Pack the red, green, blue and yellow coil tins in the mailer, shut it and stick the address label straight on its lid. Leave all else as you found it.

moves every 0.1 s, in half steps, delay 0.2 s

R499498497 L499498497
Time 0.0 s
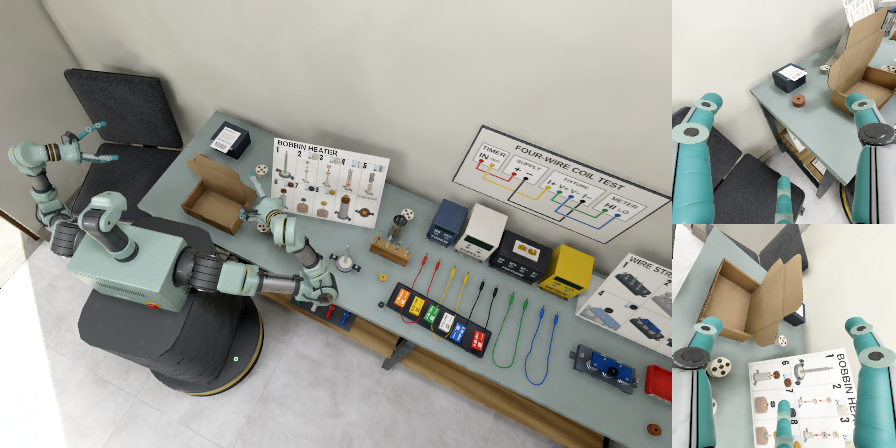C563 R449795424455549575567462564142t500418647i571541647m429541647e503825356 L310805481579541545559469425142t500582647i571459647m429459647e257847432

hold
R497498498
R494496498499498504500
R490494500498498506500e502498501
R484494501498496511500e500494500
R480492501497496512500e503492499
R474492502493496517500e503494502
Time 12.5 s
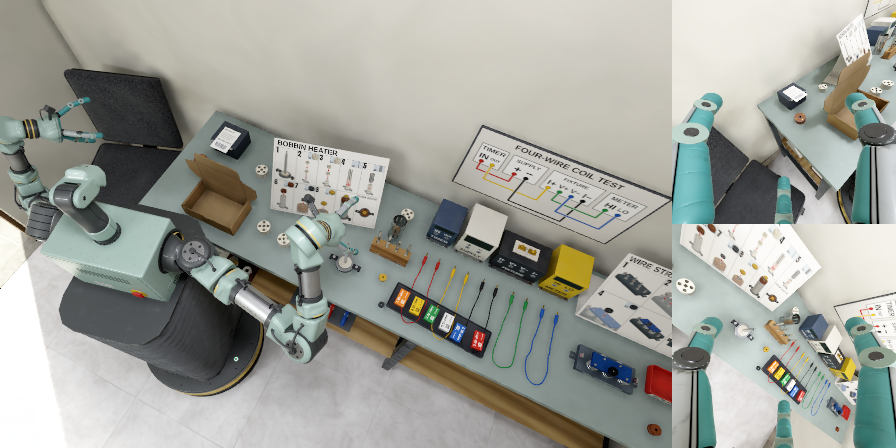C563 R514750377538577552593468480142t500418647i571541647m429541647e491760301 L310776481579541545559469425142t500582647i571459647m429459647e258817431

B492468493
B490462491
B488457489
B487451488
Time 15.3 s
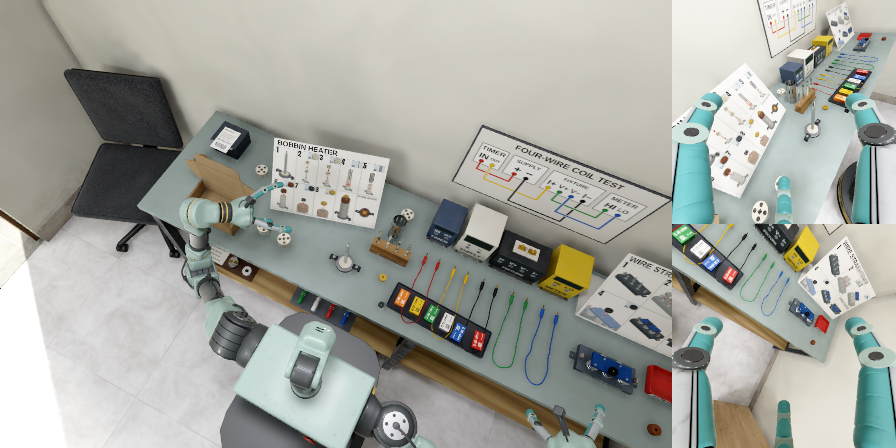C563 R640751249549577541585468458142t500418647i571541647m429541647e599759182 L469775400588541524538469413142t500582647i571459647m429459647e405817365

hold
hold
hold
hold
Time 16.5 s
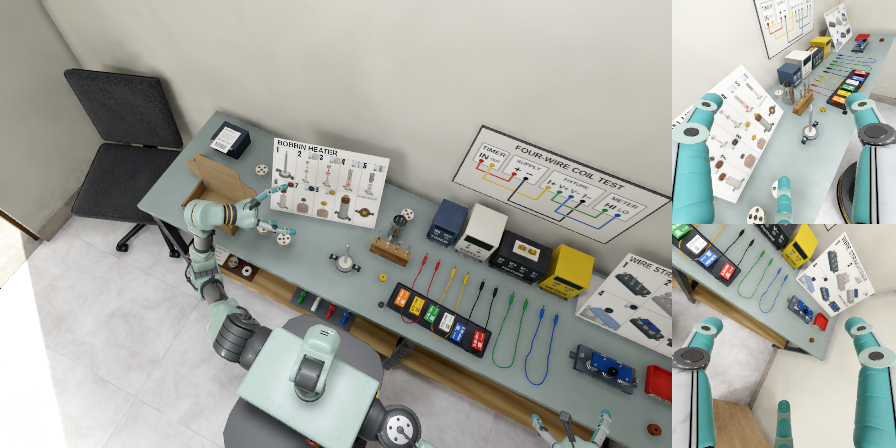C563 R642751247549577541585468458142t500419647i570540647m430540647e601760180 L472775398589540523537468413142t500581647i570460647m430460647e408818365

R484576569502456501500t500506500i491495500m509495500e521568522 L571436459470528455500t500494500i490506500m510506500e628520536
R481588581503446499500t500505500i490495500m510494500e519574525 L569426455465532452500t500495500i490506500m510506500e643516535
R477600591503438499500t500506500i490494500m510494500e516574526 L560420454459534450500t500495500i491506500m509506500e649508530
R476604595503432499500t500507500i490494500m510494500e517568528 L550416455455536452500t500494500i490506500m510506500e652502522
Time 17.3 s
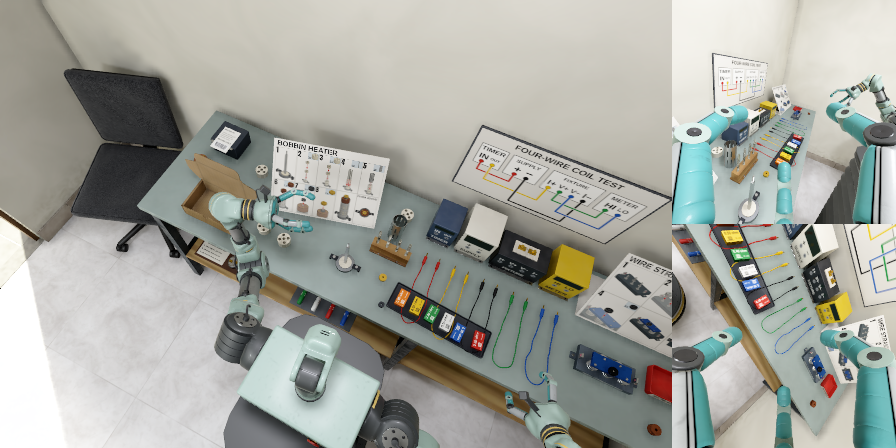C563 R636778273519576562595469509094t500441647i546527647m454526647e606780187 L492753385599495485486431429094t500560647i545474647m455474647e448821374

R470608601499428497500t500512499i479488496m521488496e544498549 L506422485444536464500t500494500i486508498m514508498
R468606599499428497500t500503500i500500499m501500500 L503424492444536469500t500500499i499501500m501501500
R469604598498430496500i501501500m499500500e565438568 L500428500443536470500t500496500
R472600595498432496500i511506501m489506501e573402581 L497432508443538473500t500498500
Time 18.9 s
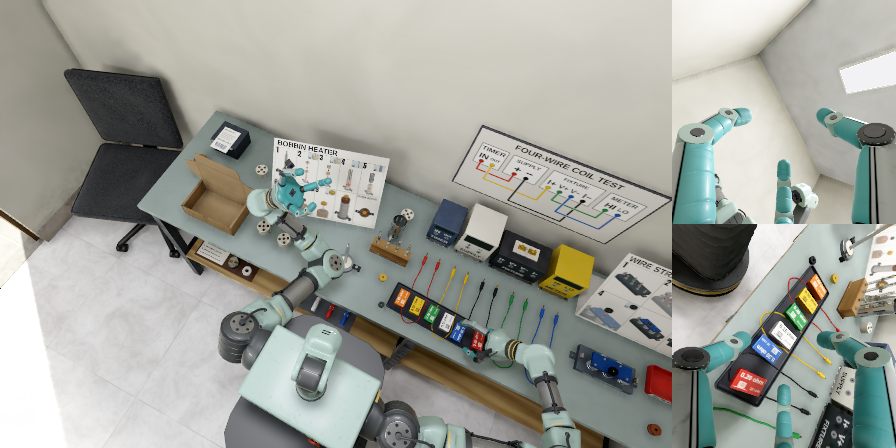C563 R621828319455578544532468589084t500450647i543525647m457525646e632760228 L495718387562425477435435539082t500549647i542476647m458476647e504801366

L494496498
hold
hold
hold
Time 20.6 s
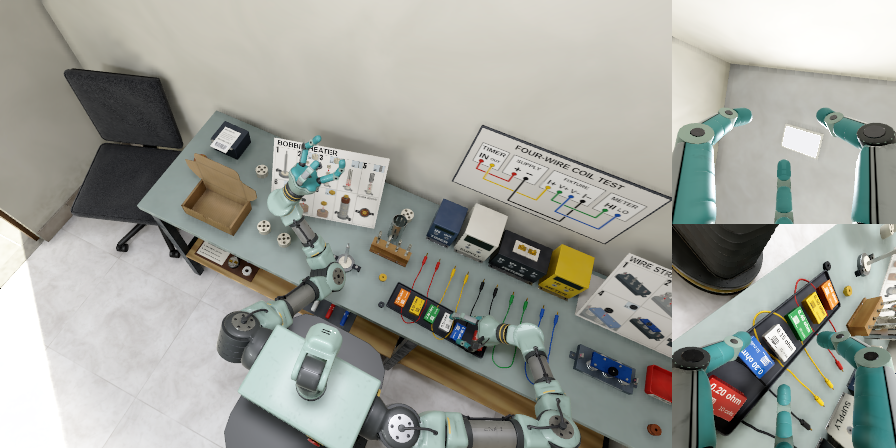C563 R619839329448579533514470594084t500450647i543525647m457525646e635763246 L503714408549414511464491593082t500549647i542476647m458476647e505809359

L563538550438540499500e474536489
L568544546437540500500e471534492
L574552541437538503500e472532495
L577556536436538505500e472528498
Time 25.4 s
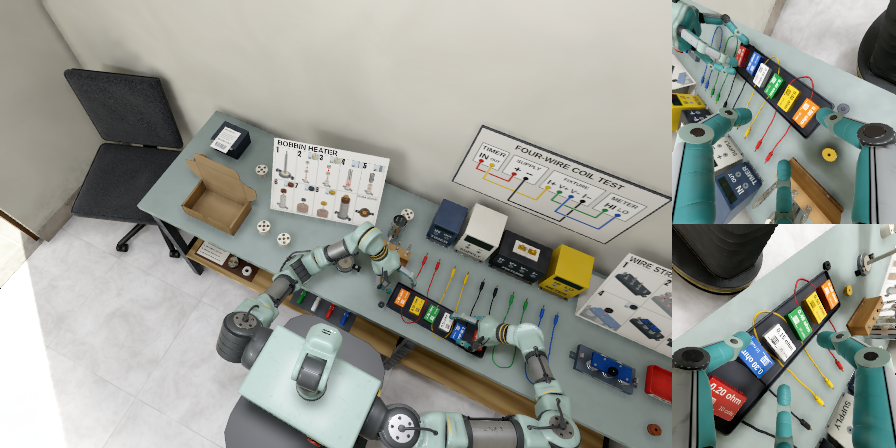C563 R619839329448579533514470594084t500450647i543525647m457525646e635763246 L567821362554579470424531444082t500549647i542476647m458476647e481818369

L502494479500516490500e495500504
L503494478499518487500e493500503
L503492475499520484500e494502501
L503490471500522483500e493504500
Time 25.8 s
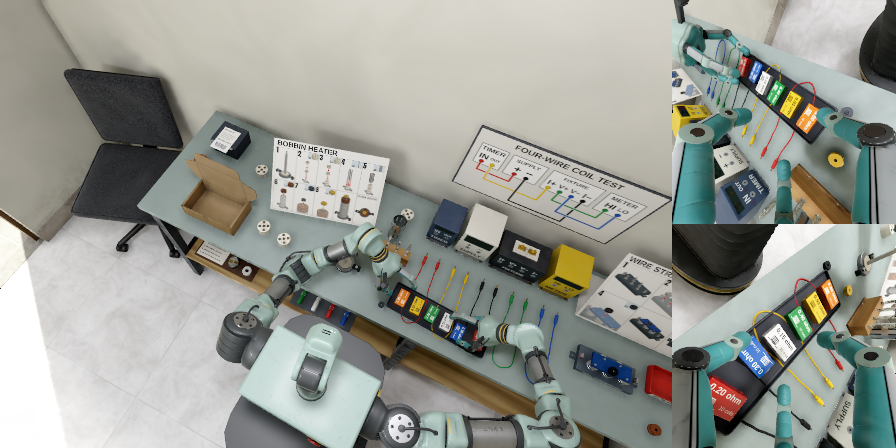C563 R619839329448579533514470594084t500450647i543525647m457525646e635763246 L568821359555576466421535449082t500549647i542476647m458476647e480819369

L504488466499524480500e493504500
L504484462499526477500e493504500
L502482458495526475500e490506500
L502480455495528472500e487506501
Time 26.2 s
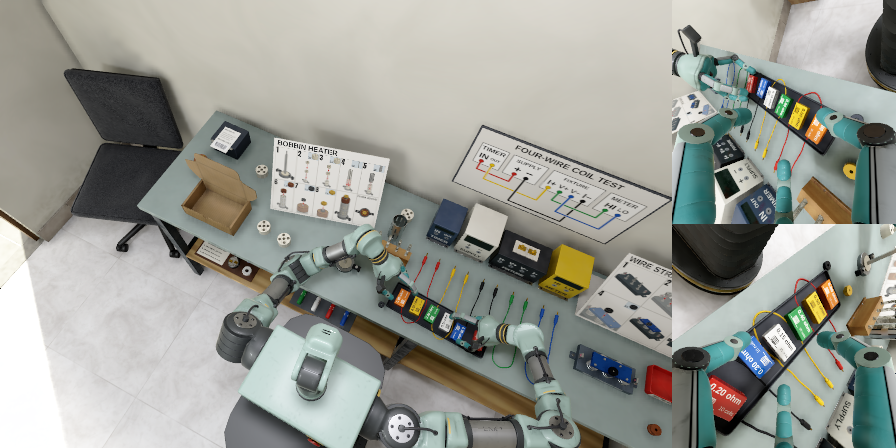C563 R619839329448579533514470594084t500450647i543525647m457525646e635763246 L569819354558570458419543460082t500549647i542476647m458476647e479819369

L501476452491528470500e487506501
L501472450491528467500e486506500
L500466447489528463500e486506500
L499462448487526462500e484508499
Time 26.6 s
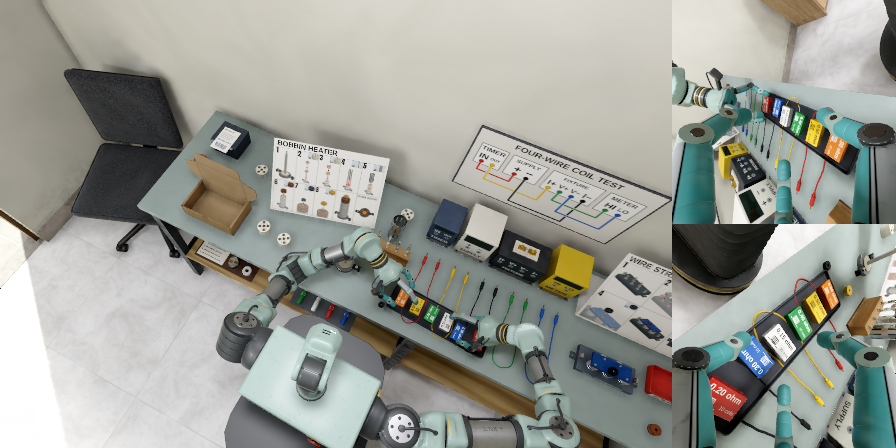C563 R619839329448579533514470594084t500450647i543525647m457525646e635763246 L570816346560559447421554471082t500549647i542476647m458476647e477820369

L496456449484524460500e484508499
L494452452481520460500e483508500
L493446454478518458500e481508499
L492442458476514457500e481508499
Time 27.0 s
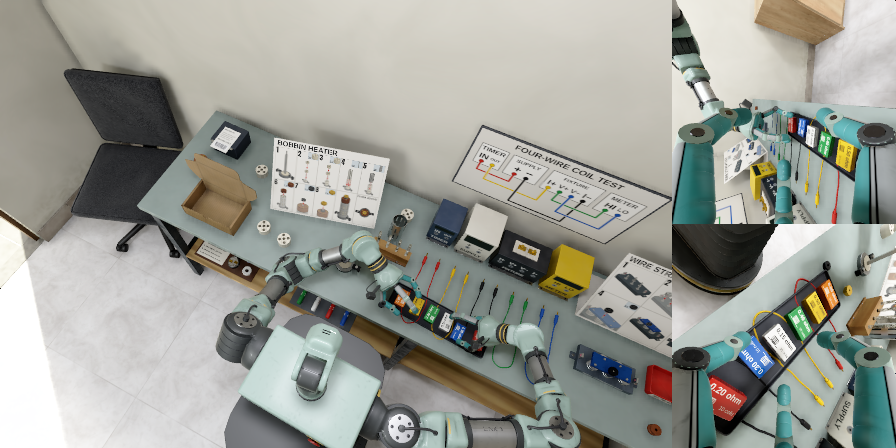C563 R619839329448579533514470594084t500450647i543525647m457525646e635763246 L570809337562541433431569478082t500549647i542476647m458476647e474822369

L490438464473512458500e481508499
L490434472469506460500e479508498
L491432482467502460500e479508498
L493432493463496462500e478508497
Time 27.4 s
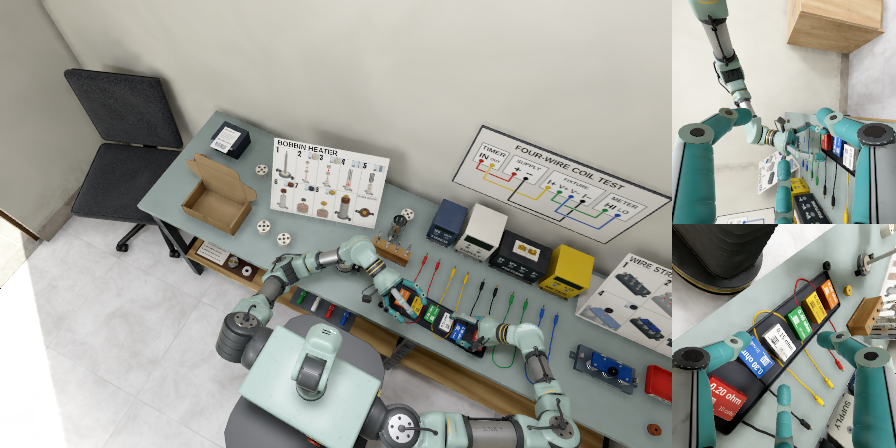C563 R619839329448579533514470594084t500450647i543525647m457525646e635763246 L569799330563515424447580472082t500549647i542476647m458476647e470823369

L494436505460492466500e478510497
L496438517458486469500e478510497
L500446529458480473500e478510497
L503454541458476481500e476510496
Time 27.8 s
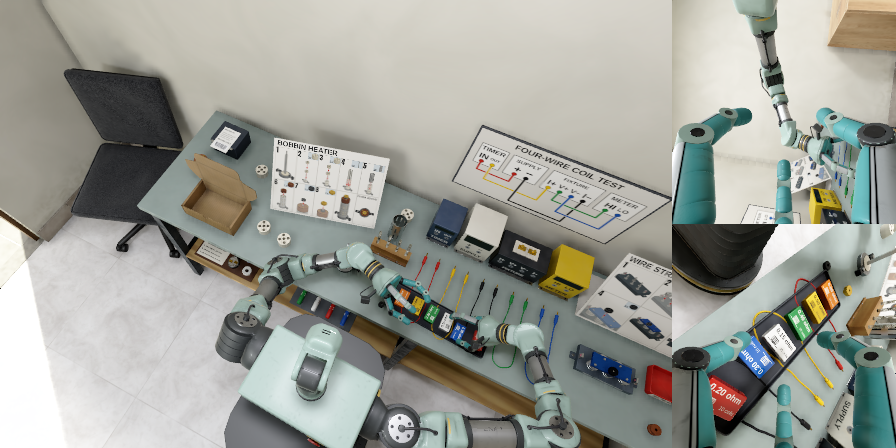C563 R619839329448579533514470594084t500450647i543525647m457525646e635763246 L568787329565486425465582454082t500549647i542476647m458476647e466824369

L508466552457472488500e477510494
L513480560457468495500e477510494
L515496566458466501500e476510493
L519516571460462509500e475510495
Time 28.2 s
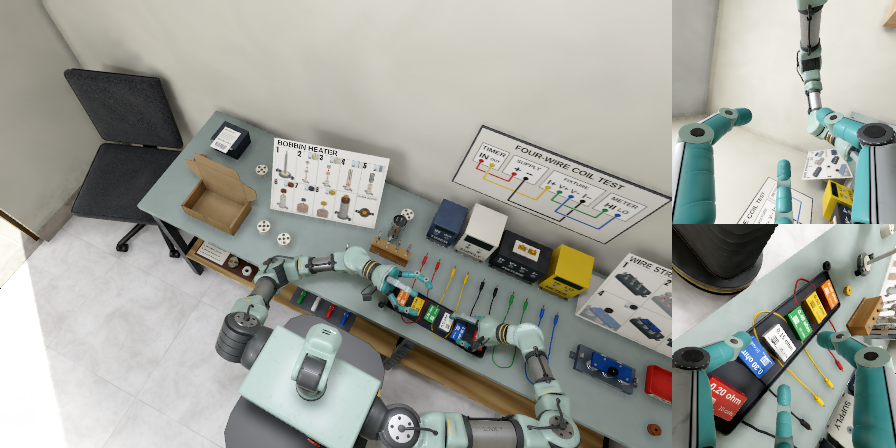C563 R619839329448579533514470594084t500450647i543525647m457525646e635763246 L570779337572462442482570431082t500549647i542476647m458476647e462826369

L519536576465460515500e473508496
L519554576473458522500e471508497
L514572572481456528500e468506497
L506588569496456534500
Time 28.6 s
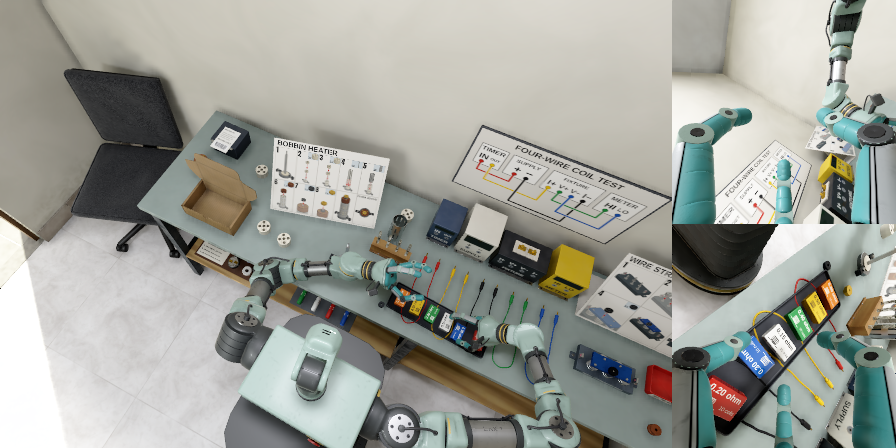C563 R619839329448579533514470594084t500450647i543525647m457525646e635763246 L574782350584456468496553415082t500549647i542476647m458476647e457827368

L495598560515456539500
L484596552533460540500e457498502
L473584542549466538500e458494505
L466570532558474535500e459492506
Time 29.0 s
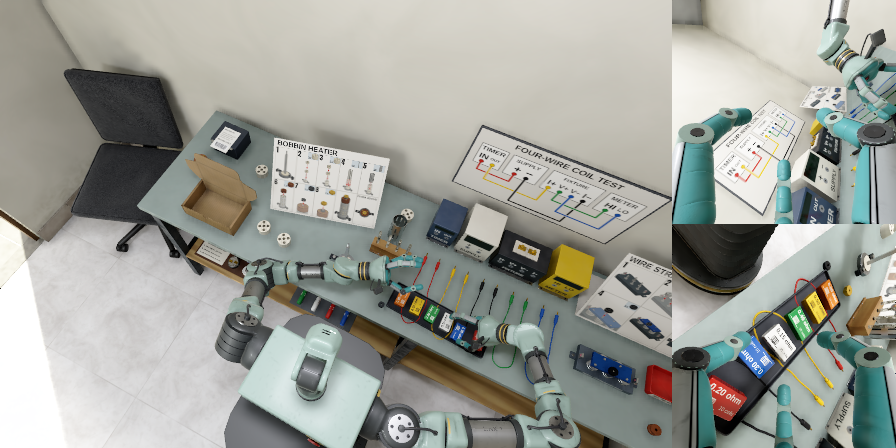C563 R619839329448579533514470594084t500450647i543525647m457525646e635763246 L576798362596473492507553416082t500549647i542476647m458476647e451828368

L463558526564480534500e461490507
L462548520568486532500e464488507
L462542517571492531500e467486509
L462540517571496531500e469486510
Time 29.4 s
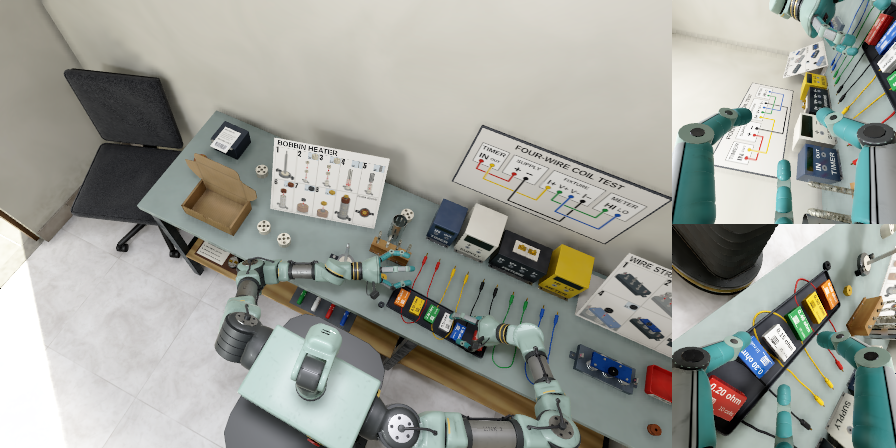C563 R619839329448579533514470594084t500450647i543525647m457525646e635763246 L571811368600495502506579439082t500549647i542476647m458476647e443827368

L463538516568500532500e470484511
L463538516566504535500e477482513
L466540518559508541500e485480514
L472544520544510545500e499480519
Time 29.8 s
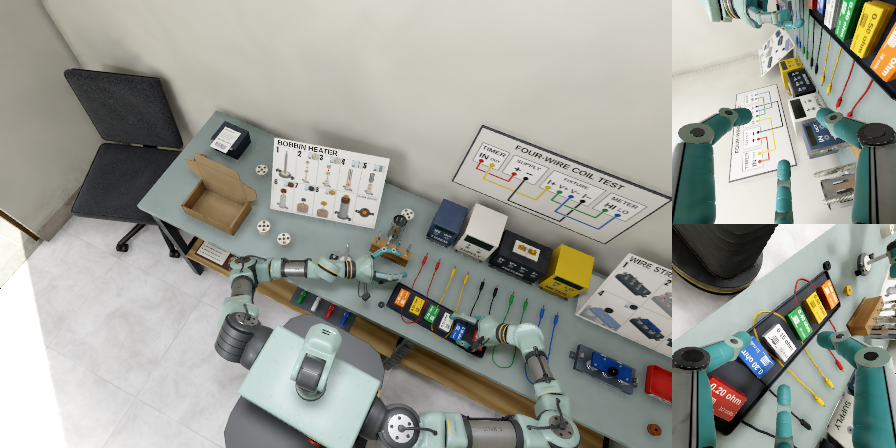C563 R619839329448579533514470594084t500450647i543525647m457525646e635763246 L565819371599511506490597476082t500549647i542476647m458476647e437825369

L485542519524508546500e517480521
L495534514499506543500e535480524
L507524507480502540500e551478525
L513514499467498538500e559478523
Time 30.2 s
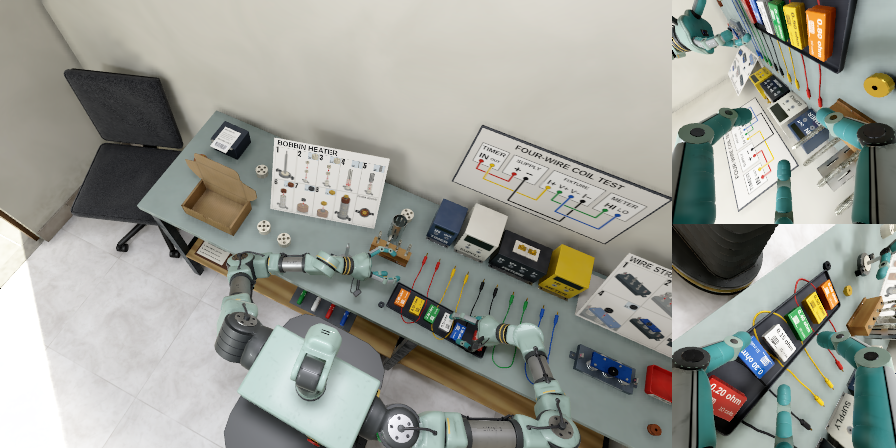C563 R619839329448579533514470594084t500450647i543525647m457525646e635763246 L561827375594534506466594500082t500549647i542476647m458476647e436822372

L516506494459494535500e566478524
L516498487455492534500e569476520
L516492484456490533500e570476519
L515484479457490531500e566474516
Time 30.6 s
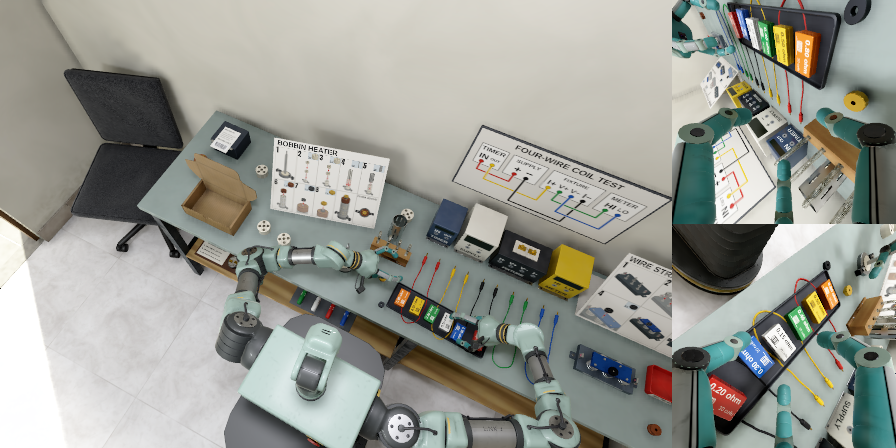C563 R619839329448579533514470594084t500450647i543525647m457525646e635763246 L563831375584554499446583483082t500549647i542476647m458476647e445819376

L513482477461490529500e565474515
L513478475465492527500e561474513
L508476474468494526500e556476510
L507476476471494524500e553476507
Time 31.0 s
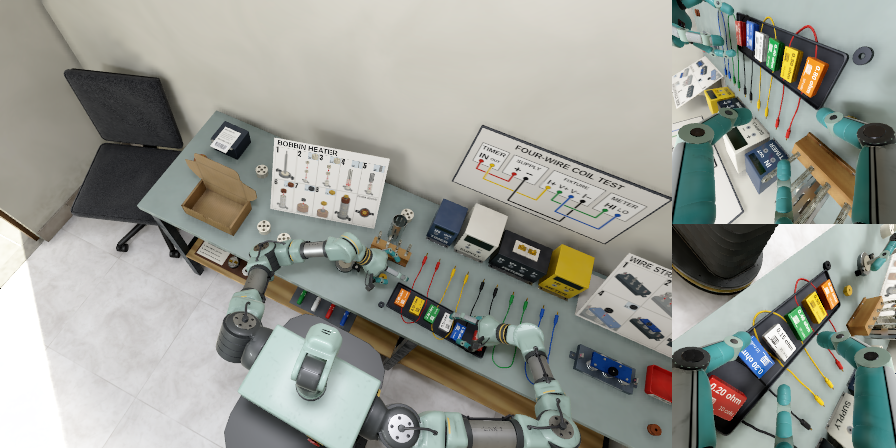C563 R619839329448579533514470594084t500450647i543525647m457525646e635763246 L565829371573567488434565461082t500549647i542476647m458476647e455815378

L504476476475494522500e549476507
L504476476479496520500e545478504
L502476479482496519500e539480503
L501478481484498516500e535482502
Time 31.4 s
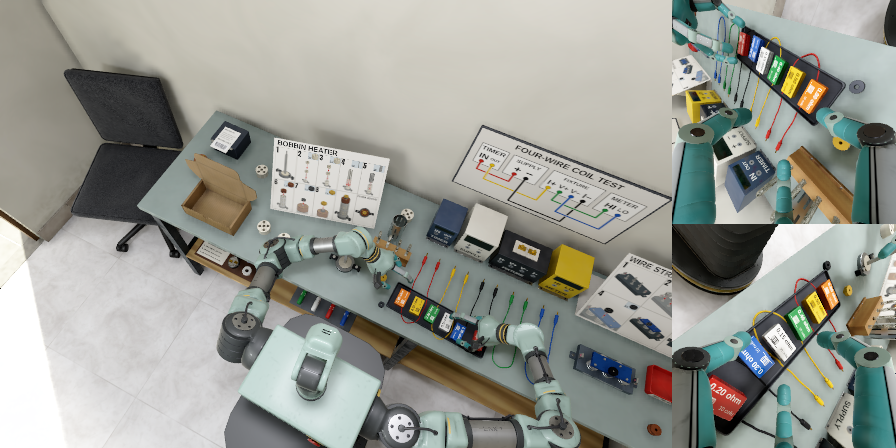C563 R619839329448579533514470594084t500450647i543525647m457525646e635763246 L567826367564574479428547449082t500549647i542476647m458476647e464811380

L499480484488498514500e530484501
L497484486490500510500e526488501
L498486489492500509500e522490500
L498488492494500505500e517492500
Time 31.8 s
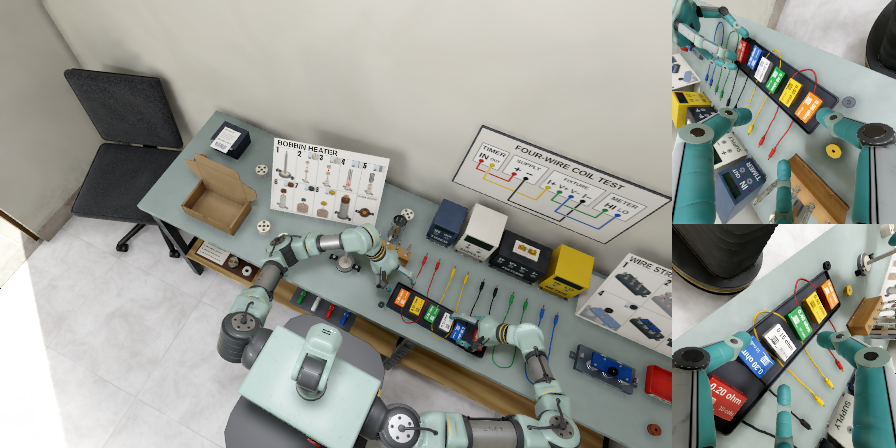C563 R619839329448579533514470594084t500450647i543525647m457525646e635763246 L567823364557578473425536444082t500549647i542476647m458476647e470808380

Le513494499
L498494496499500502500
hold
hold
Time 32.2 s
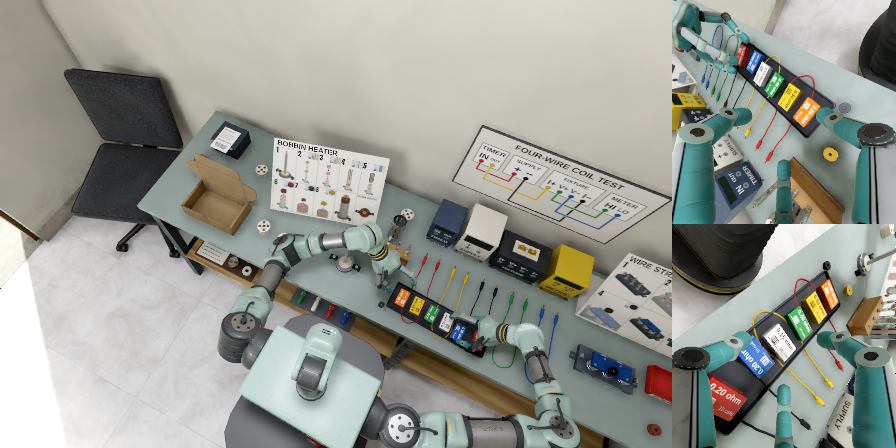C563 R619839329448579533514470594084t500450647i543525647m457525646e635763246 L567821362554579470424531443082t500549647i542476647m458476647e472807380

L497498498
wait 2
L507508493
L519518486
L536530476
L545538473
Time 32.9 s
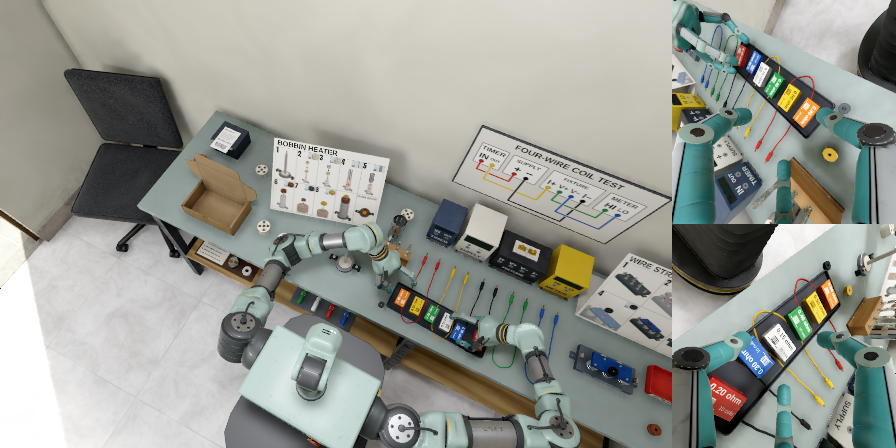C563 R619839329448579533514470594084t500450647i543525647m457525646e635763246 L567821362554579471424531443082t500549647i542476647m458476647e472807380

L553542468
L553544468e551530457
L549542471e548528458
L545538473e543524462
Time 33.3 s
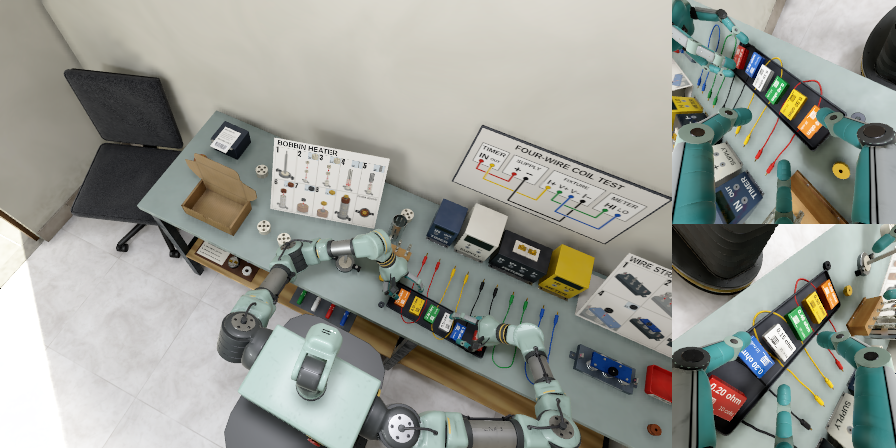C563 R619839329448579533514470594084t500450647i543525647m457525646e635763246 L575828358554579470424531443082t500549647i542476647m458476647e479810376

L537532477e537518467
L534528479
L527522482500498500500
L520516485
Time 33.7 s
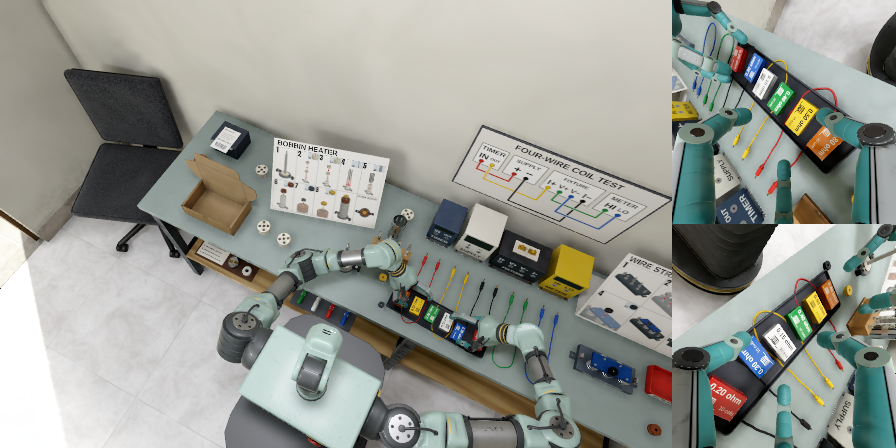C563 R619839329448579533514470594084t500450647i543525647m457525646e635763246 L583835353554579470424531443082t500549647i542476647m458476647e486814370

L511508491
hold
hold
L498498499
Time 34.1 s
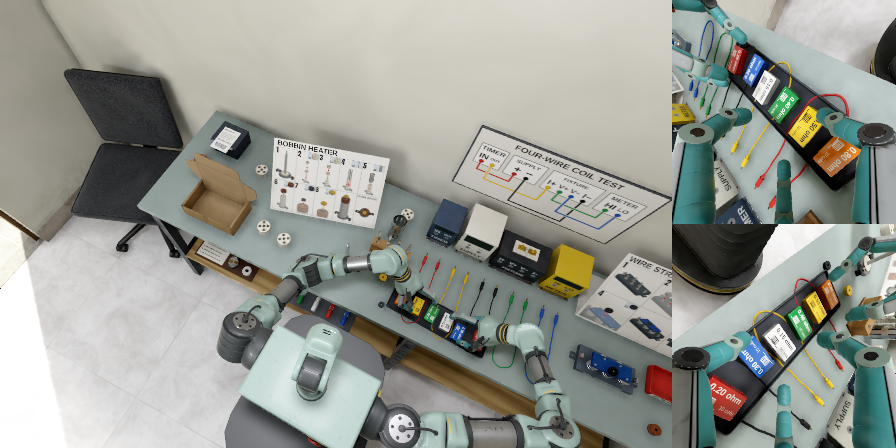C563 R619839329448579533514470594084t500450647i543525647m457525646e635763246 L587839351554579471424530443082t500549647i542476647m458476647e489816366

hold
hold
R497512498501498498500t500502500i497499500m503498500 L503510495
R494526498501494498500t500508499i490495499m510495499 L510524492
R491540499t500503500i496498500m504498500 L514538490
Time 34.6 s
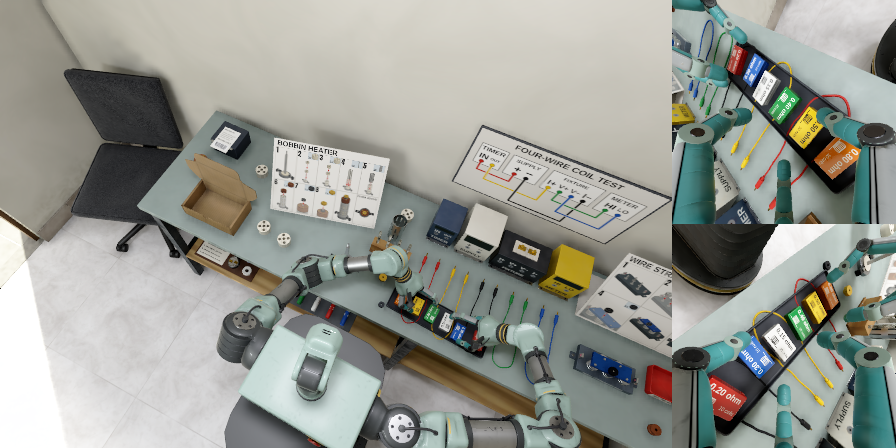C563 R619839329448579533514470594084t500450647i543525647m457525646e635763246 L588839351554579471424530442082t500549647i542476647m458476647e489816366

R493542500500494500500t500499500i501501500m499501500 L512542489
R494542498t500497500i504502500 L507542493
R496536499e499528516 L502536494
R497528498e499526509 L498530499
